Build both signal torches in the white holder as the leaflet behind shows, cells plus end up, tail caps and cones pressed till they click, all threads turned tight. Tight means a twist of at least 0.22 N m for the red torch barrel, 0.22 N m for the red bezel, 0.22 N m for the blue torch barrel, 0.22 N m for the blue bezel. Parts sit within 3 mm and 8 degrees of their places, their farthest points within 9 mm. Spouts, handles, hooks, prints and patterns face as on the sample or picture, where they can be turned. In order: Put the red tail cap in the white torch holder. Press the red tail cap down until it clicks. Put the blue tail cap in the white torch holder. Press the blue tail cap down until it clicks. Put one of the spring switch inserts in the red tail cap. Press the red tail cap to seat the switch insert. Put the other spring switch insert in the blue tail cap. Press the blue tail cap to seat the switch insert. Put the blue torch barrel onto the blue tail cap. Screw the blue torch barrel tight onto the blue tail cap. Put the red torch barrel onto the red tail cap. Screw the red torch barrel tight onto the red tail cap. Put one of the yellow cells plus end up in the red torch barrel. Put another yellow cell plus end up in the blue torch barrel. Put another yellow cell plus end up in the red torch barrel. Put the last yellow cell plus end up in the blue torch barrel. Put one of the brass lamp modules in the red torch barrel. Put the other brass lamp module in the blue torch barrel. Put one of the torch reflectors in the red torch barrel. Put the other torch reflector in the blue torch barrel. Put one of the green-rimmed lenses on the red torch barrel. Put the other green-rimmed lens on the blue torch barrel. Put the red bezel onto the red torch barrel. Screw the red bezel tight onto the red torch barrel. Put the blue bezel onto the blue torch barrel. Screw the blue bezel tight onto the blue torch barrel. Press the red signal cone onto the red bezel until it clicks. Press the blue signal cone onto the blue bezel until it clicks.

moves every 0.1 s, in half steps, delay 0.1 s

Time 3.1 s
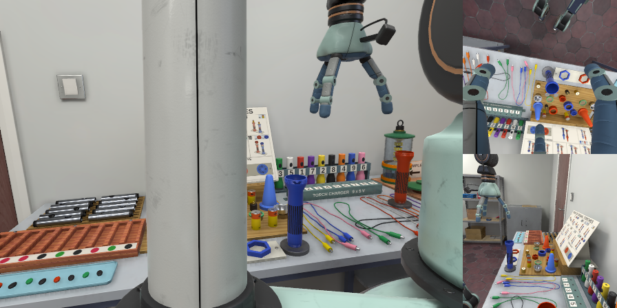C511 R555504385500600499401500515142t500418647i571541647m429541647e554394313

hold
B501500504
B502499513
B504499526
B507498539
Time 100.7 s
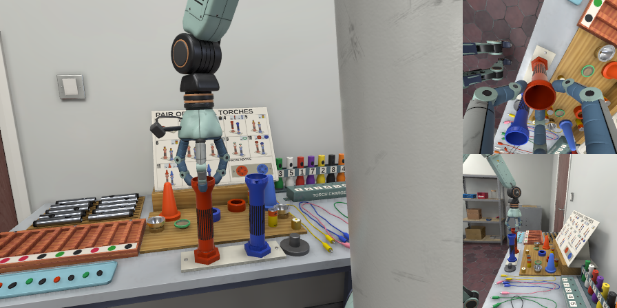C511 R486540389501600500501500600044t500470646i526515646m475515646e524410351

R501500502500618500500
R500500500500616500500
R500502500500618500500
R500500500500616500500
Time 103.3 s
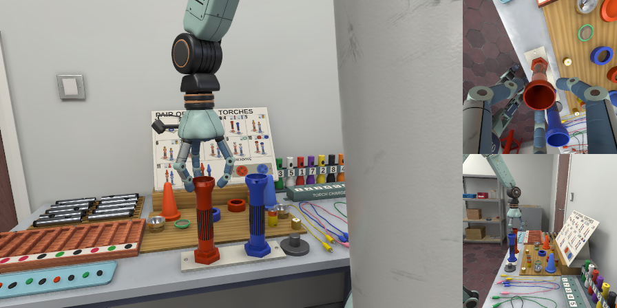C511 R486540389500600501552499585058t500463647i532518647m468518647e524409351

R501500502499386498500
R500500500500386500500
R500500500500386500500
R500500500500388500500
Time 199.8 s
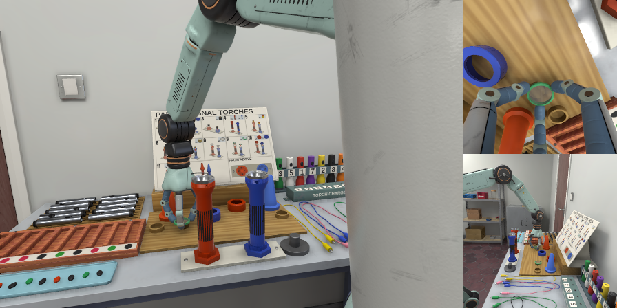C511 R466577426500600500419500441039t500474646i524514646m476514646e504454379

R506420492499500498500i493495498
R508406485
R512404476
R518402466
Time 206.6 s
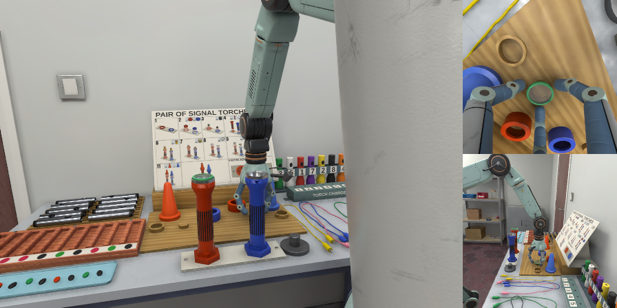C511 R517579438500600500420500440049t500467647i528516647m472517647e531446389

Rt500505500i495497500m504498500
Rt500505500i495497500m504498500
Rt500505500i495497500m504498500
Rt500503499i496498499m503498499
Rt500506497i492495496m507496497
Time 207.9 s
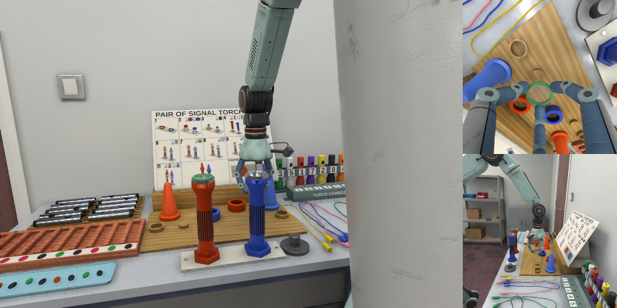C511 R517559435500600501420501440039t500472646i523513646m476514646e533433382

R498408447
R497418437
R496426426
R496438416496500499500
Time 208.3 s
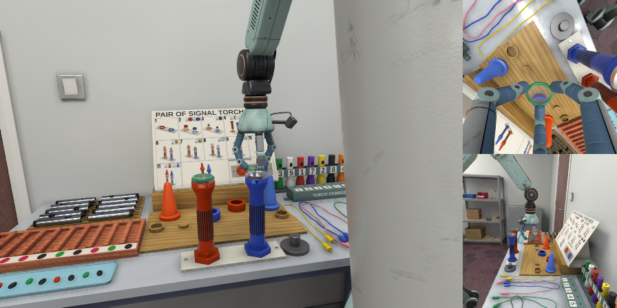C511 R516540423500600501420501440039t500472646i523513646m476514646e536416367

R495448406
R494468404498500501500
R494484410
R494502433
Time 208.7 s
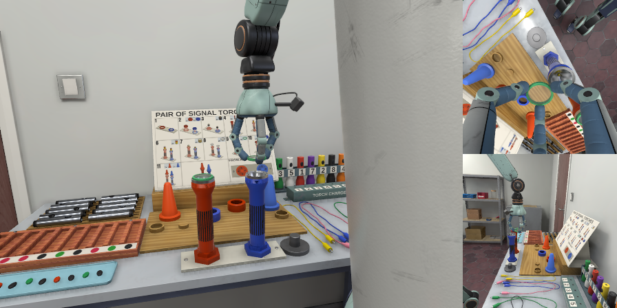C511 R515530403500600500420500440039t500472646i523513646m476514646e539404351

R497514459
R499512482
hold
hold
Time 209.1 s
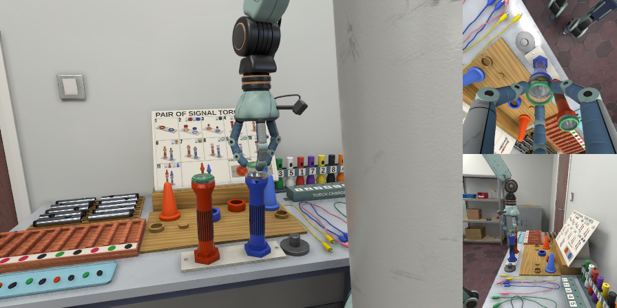C511 R515532395500600500420500440039t500472646i523513646m476514646e539402346

hold
R500508500
R498514501
R498514501
R500514500
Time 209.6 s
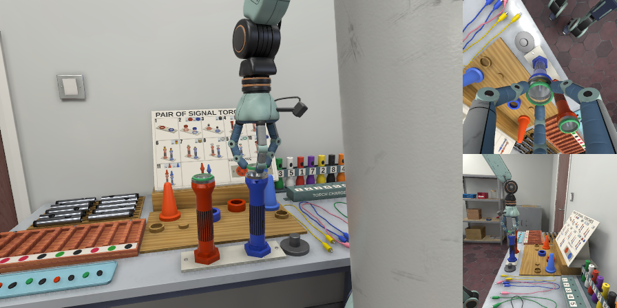C511 R515533395500600500420500440039t500472646i523513646m476514646e539402347

hold
R500502500
hold
hold
Rt500503499i497499499m503498499
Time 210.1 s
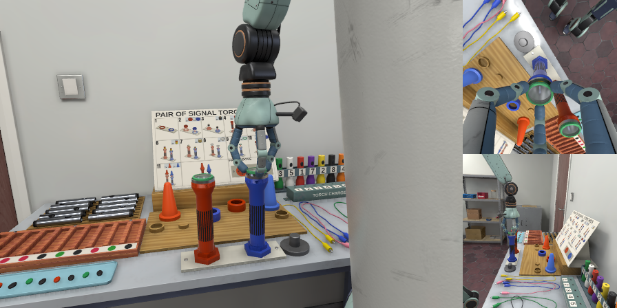C511 R515535395500600500420500440039t500472646i523513646m476514646e538403348

Rt500499500i499500500m501500500
Rt500498500i502501500m498501500
Rt500496500i504502500m496502500
Rt500495500i506503500m495503500
hold
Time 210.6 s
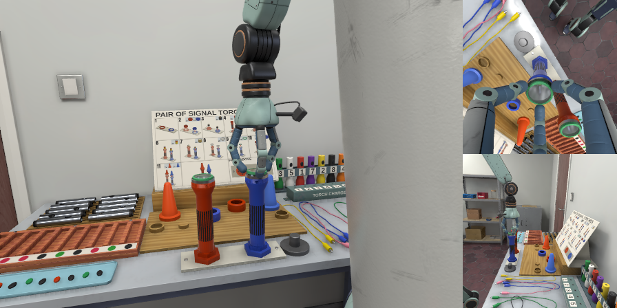C511 R515535395500600500420500440045t500469646i526515646m473515646e538403348

Rt500497500
hold
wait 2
R501482502t500492500i506504500m494504500
R502466508
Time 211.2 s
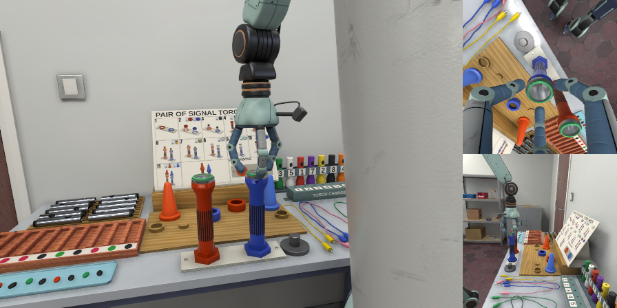C511 R515535395500600500420500440053t500466646i530517647m470517647e538403348

R507470531
R510484558499498498500t500498500
R508504583499496498500
R503524595500496500500
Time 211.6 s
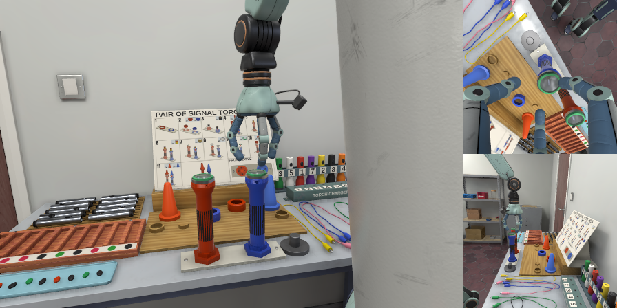C511 R516529402500600499421500439067t500458646i536521647m464521647e540403348

R498540600500496500500
R495548597502496499500
R488554592502496501500
R483556588502494501500
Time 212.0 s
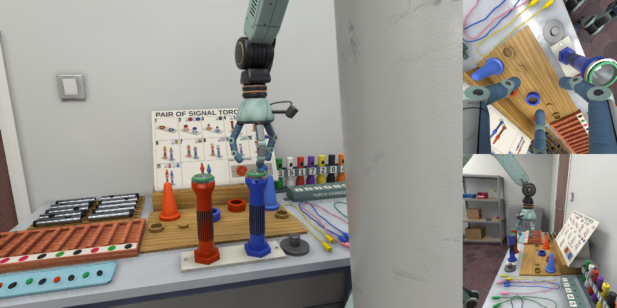C511 R516537423501600499423500437067t500458646i536521647m464521647e536414365

R478562585502494499500
R474564580502496499500
R469570577502496501500
R468572571502494501500
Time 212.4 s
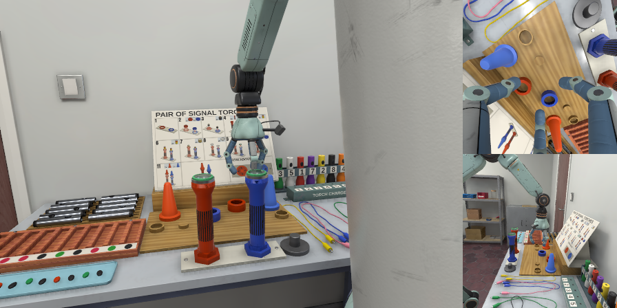C511 R511550441501600499425500434067t500458646i536521647m464521647e532431380

R467576561
R468576550502498501500
R477564531502498501500
R489544513
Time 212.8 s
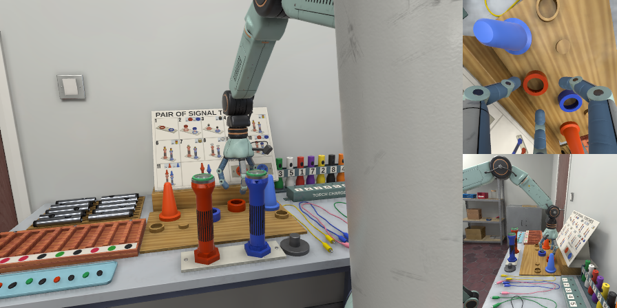C511 R505566455500600499427499432067t500458646i536521647m464521647e527451390

R495524505
hold
hold
hold
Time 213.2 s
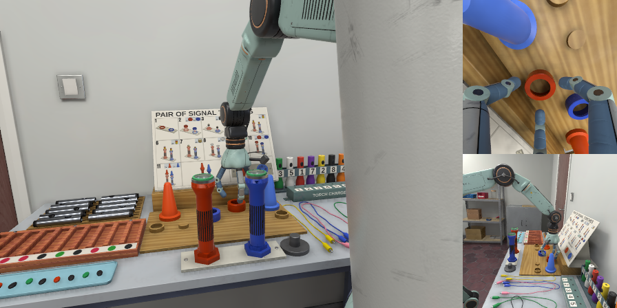C511 R503572457500600500428500431067t500458646i536521647m464521647e526457392

R499518498
R498534499
R498534501
R500524500
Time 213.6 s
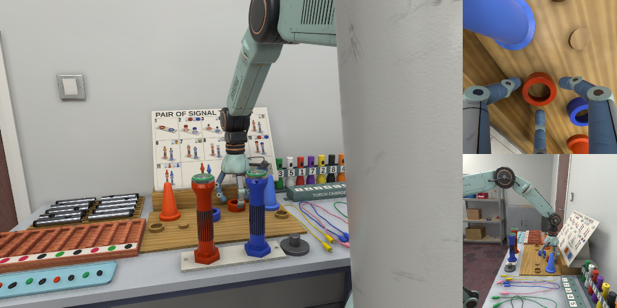C511 R503577457500600499428500431067t500458646i536521647m464521647e526460393

R502514499
R500504500
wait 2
Rt500505500i496497500m504497500
hold
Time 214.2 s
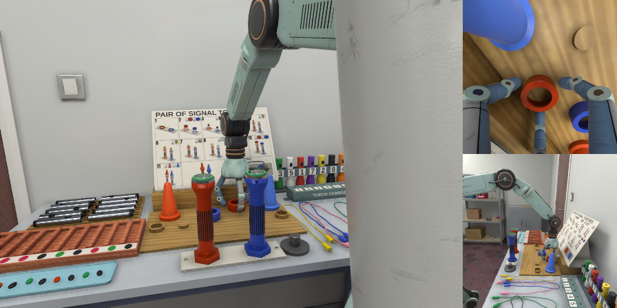C511 R503579457500600500427500431067t500458646i536521647m464521647e526462393

Rt500505500m504497500
Rt500505500i496498500m504498500
Rt500505500i496498500m505498500
Rt500505500i496498500m505498500
Rt500501500i499500500m501499500
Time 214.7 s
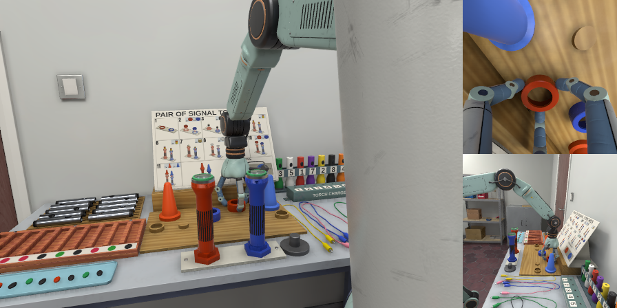C511 R503579457500600500427500431055t500465647i531518647m469518647e526462393

Rt500506498i492496497m507495497
Rt500511497i485491495m514491495
Rt500515495i481489493m519488493
R500498500
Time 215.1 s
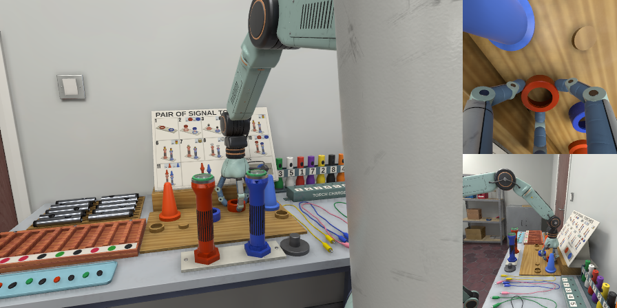C511 R503579457500600500427500431052t500466647i529517646m470517646e526462393

R500486500i483490494
R499470498500498500500
R496450487500490500500
R493432473500480500500
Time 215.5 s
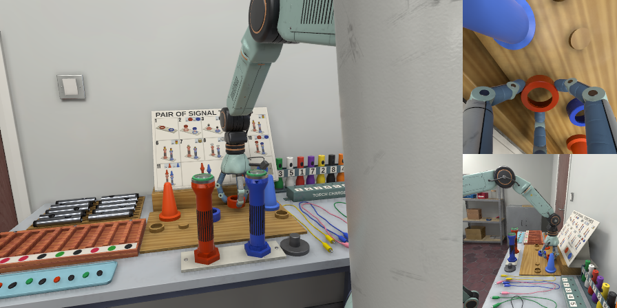C511 R503575456500600500429500430052t500466646i529517646m470517646e526459393

R488422458499468498500
R487422444499460498500
R484426434500456500500
R482432428498452501500
